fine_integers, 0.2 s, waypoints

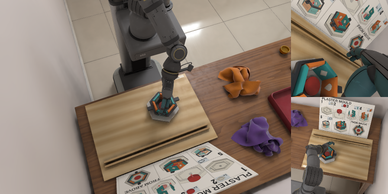R 443 -38 112, -5 -14 -99, 88 -48 2, 81, tips 13 -31 89, 18 110 89, 4 111 91. Base. Camera 729 -212 870, -39 12 -91, 32 95 -1
44341,-3758,11201,26138,15494,-1792,8060,1265,-3137,8891,1796,11013,8914,376,11092,9128,0,0,0

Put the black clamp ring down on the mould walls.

42292,-3513,15802,26224,15346,-1833,8043,1233,-3136,8877,1788,11016,8908,379,11050,9155,104,-3,7
